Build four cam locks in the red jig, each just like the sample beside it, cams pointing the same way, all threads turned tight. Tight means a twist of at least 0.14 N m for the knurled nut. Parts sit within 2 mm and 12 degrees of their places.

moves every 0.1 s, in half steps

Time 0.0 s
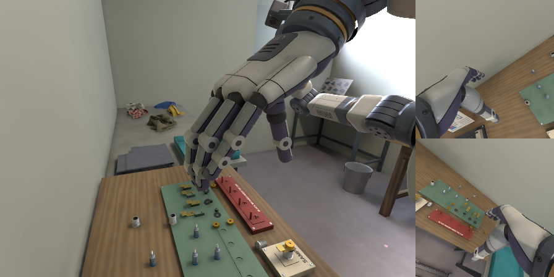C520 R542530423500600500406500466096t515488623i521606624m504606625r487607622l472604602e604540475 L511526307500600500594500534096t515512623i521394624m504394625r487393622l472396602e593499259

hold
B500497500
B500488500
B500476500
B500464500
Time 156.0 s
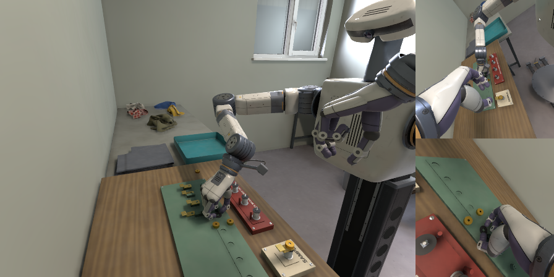C520 R509611384500600500423500436008t518530607i518562608m507544569r491540561l479539556e519547481 L563540342500600500554500416025t515473624i524433625m506433625r490460566l479461559e612550278

R500460500500498500500i501495498m500500497r499500497l500500498e498472506
R500442500500494500500t500501499i501496498m500500497r499501498l500501498e498458508
R501434502500480500500i501497499m500500499l500501499
R502436507500466500500r500501500l500501500
R504444522500450500500m500500501r500501501l500500501
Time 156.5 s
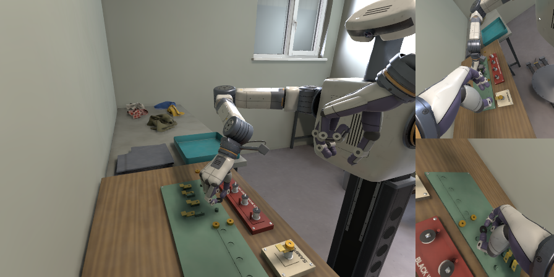C520 R509597384500600500435500424008t518530607i518562608m507544567r490541559l479540554e519538485 L563540342500600500554500416025t515473624i524433625m506433625r490460566l479461559e612549278

R510456540500438500500i500497498m500500501
R514476556500432500500
R516490562500432500500
R515500564501430498500i501496498
R515500564501430498500
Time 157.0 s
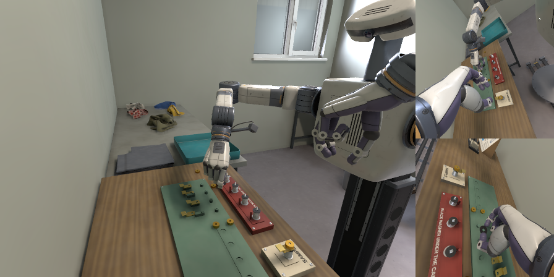C520 R512592399500600500487500401008t518530607i518562608m507544567r490541560l478540554e526534502 L563540342500600500554500416025t515473624i524433625m506433625r490460566l479461559e612549278

R515502564500432500500t500502499m500500499r500500499l500500499
R517502565500432500500i501495498m500501498r500501498
R517502565501430498500l500501498e514512523
R515500564501430498500e512508518
R515502564500440500500m500500499r500500499
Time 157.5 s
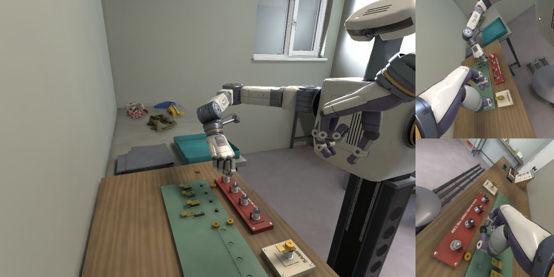C520 R516592415500600500544500410009t518530607i518562608m507545565r490542558l478541553e531538511 L563540342500600500554500416025t515473624i524433625m506433625r490460566l479461559e612549278

R515504564500450500500
R516514562501468498500
R514524554501484498500
R509530534i500496498
R504528516502498501500t500501499i500497499m500500501r500500501l501500501
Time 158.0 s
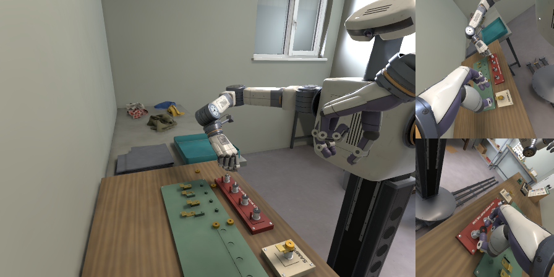C520 R519597427500600499561499420009t518530607i518562608m507544565r490542558l478541552e536540517 L563540342500600499554500416025t515473624i524433625m506433625r490460566l479461559e612549278

R501518502m500500502l501499501
Rr500500502l501499502
Rm500499502
R500500500
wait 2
R497508497
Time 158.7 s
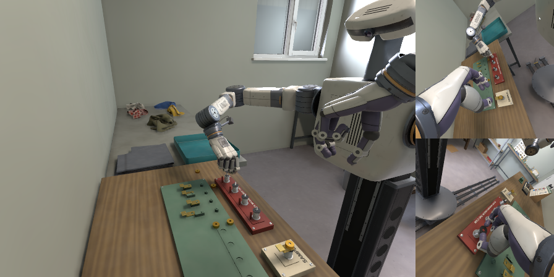C520 R520599427500600500561500421008t518530607i518562608m507543568r490542560l479540554e536541517 L563540342500600499554500416025t515473624i524433625m506433625r490460566l479461559e612549278

R495514496498500501500
R497518497
R498516499499504502500
R500512500500522500500
R502508501500530500500
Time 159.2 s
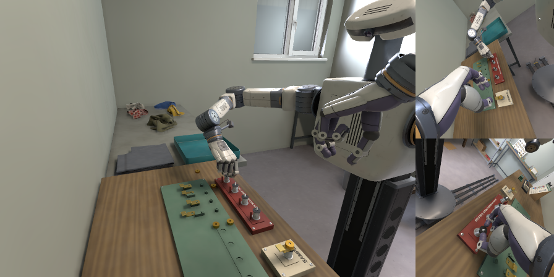C520 R519602427499600499557500418008t518530607i518562608m507543568r490542560l479540554e537542518 L563540342500600500554500416025t515473624i524433625m506433625r490460566l479461559e612549278

R501504502500490500500e495498495
R501504504500446500500e472502465
R496504499500482500500
R495504496500538500500
R501502498500514500500i501496498
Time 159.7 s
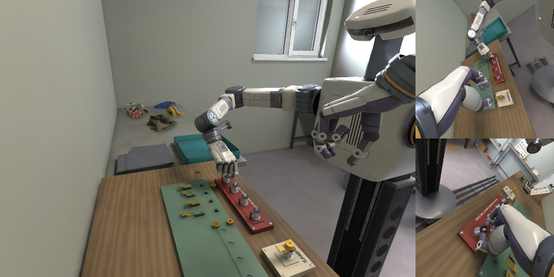C520 R518603426499600499556500417008t518530607i518562608m507543568r490542560l479540554e536542518 L563540341500600500554500416025t515473624i524433625m506433625r490460566l479461559e613549278

R506498500500460500500m500501499e477502471
R505500497500486500500l500500499
R498502499500540500500r500500499
R498502506500514500500t499502498e509494513
R500500506498456499500m500500499
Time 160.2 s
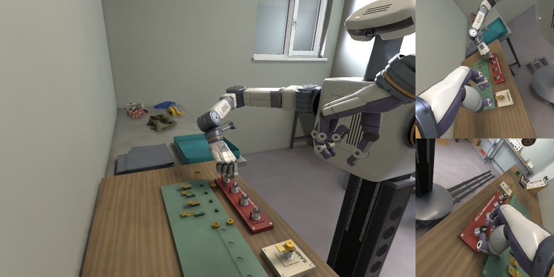C520 R519603427499600499555500417009t518530607i518562608m507544567r490542559l479540554e537542518 L563540342500600500554500416025t515473624i524433625m506433625r490460566l479461559e612549278

R498502499500464500500l500501499
R498504493501510498500t500502499m500500499r500500499
R501502498500526500500m500500499
Ri501495498
Rm500500499
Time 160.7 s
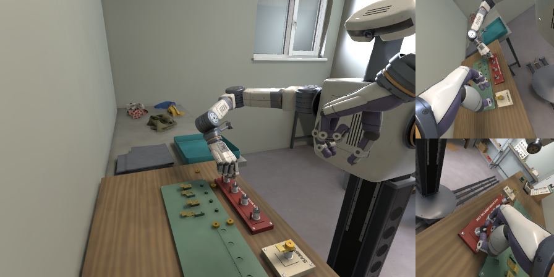C520 R519603427499600499561500421008t518530607i518562608m507544565r490542558l478541553e536542517 L563540342500600499554500416025t515473624i524433625m506433625r490460566l479461559e612550278

hold
hold
hold
hold
R500502500
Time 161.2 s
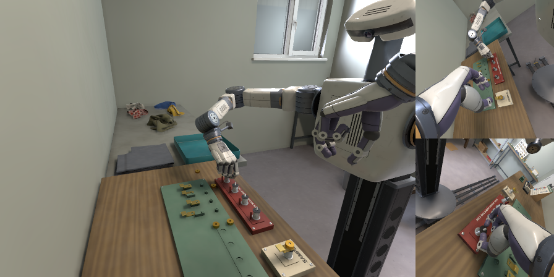C520 R519603427499600499561500421008t518530607i518562608m507544565r490542558l478541553e536542517 L563540342500600499554500416025t515473624i524433625m506433625r490460566l479461559e612550278

hold
hold
Rr500501499
Rt500501499i500498499
R500500500t500499500i500501500r500499500
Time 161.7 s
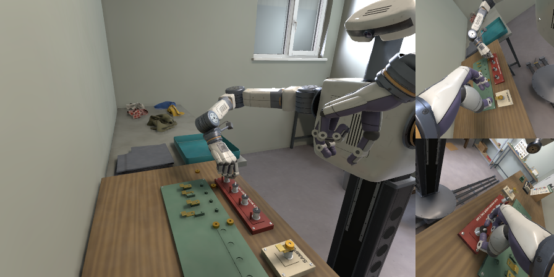C520 R519603427499600499561500420008t518530607i518562608m507544565r490543558l478541553e536542517 L563540342500600499554500416025t515473624i524433625m506433625r490460566l479461559e612550278

R500496500t500497500i500502500r500499501
R500490500t500495501i500505500
R500476500t499496500i499506500m500500502r500500501l500500501
R500464500i499504500m500499505r500498503
R500454500m500499507r500498503l501497503
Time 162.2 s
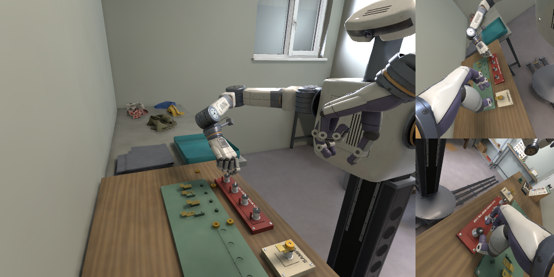C520 R519598427499600499561500421016t517525607i517568608m507544568r490540560l478541554e536541517 L563540342500600499554500416025t515473624i524433625m506433625r490460566l479461559e612550278

R500452500m500500506r500498503l501498504
R500468500m500500504r500500502
R500490500r500500502l500500502
R500502500m500500502r500500502l500500502
Rr500500502
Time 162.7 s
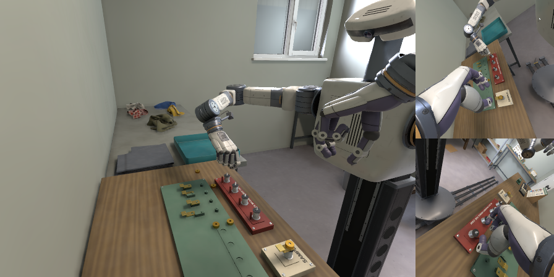C520 R519593427499600499561500420016t517525607i517568608m507543574r491539564l479539558e536539518 L563540342500600499554500416025t515473624i524433625m506433625r490460566l479461559e612550278

Rl500500502
Rr500501502
hold
Rt500500501i499501502
Rt501495508i498509510
Rt500482516i497522516
Rt500470515i499529513
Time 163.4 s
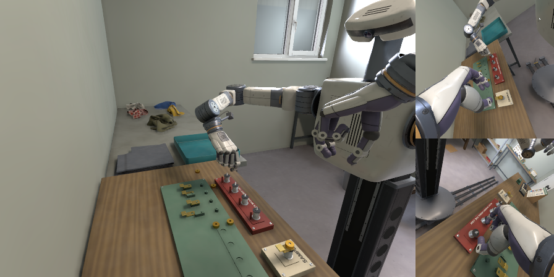C520 R519593427499600499561500420028t517519616i515579619m507544574r491540566l479539560e536539518 L563540342500600499554500416025t515473624i524433625m506433625r490460566l479461559e612550278

Rt498470508i500523506
Rt499481501
Rt499492499i501506499
Rt499497499
hold
hold
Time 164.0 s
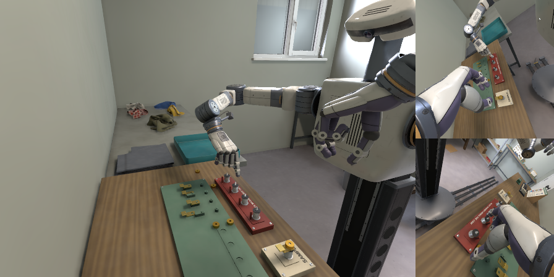C520 R519593427499600499561500420071t515488623i516605624m507544574r491540566l479539560e536539518 L563540342500600499554500416025t515473624i524433625m506433625r490460566l479461559e612550278

hold
hold
R495492495t500504501i500498501
R485486486500502500500t500517501i500489501e487486486
R464486463500508500500i500489501 Le502500499
R443494443500514500500t500513500i500487500
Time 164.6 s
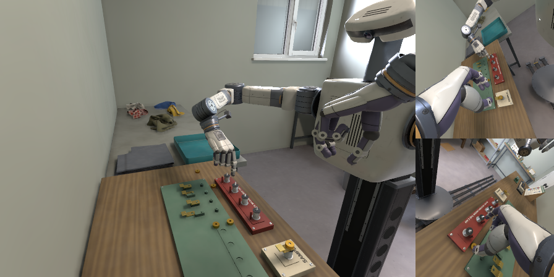C520 R514591422499600499558500418050t515503624i516594625m507544574r491540566l479539560e534537515 L563540342500600499554500416025t515473624i524433625m506433625r490460566l479461559e612550278

R428498424501520498500t500513500i500488500
R421502418501524498500t500515500i500487500
R418502415500526500500t500515500i500487500
R417506417500528500500t500511500i500488500
R422518420500524500500t500503500
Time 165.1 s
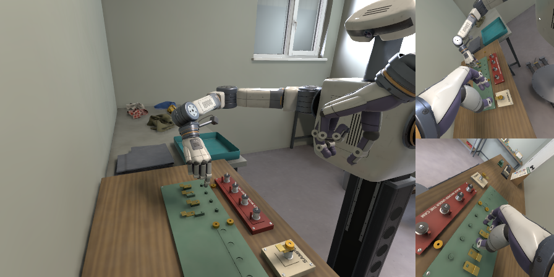C520 R494592402501600500539499408022t515522624i516574625m507544574r491540566l479539560e523539495 L563540342500600499554500416025t515473624i524433625m506433625r490460566l479461559e612549278

R430534429501520502500t500504499i500494499m500500499r500500499l500500499e474512420
R455550454t500501500i499496500m499500500r499500500l501500500e486516446
R481558480499504502500i500498500e495524474
R497552497t501511498i501488498m500500498r500500499l500500499e502526494
R499534502t500501500i500499500m500500501r500500501l500500501e501514498
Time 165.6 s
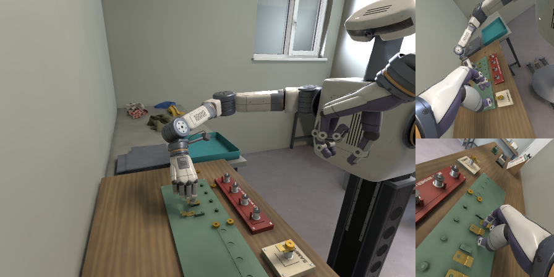C520 R487603394500600500534500406011t516528623i516565624m506543573r490540565l479539559e519544483 L563540342500600499554500416025t515473624i524433625m506433625r490460566l479461559e612549278

R499516502t501509498i501492498m500500499r500500499l500500499e500504500
Rt499496501i499505501m500500501r500500501l500500501e501506502
hold
hold
hold
